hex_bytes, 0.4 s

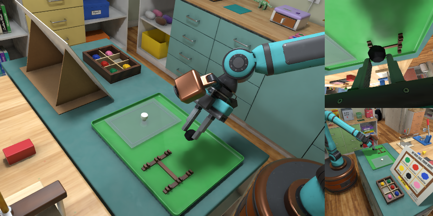R 145 508 524, -48 78 -41, 66 0 -75, 31. Base. Camera 600, 8 63 77, 99 -12 0

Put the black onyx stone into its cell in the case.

8472AC70AA6C6CDAB9FFF800800800
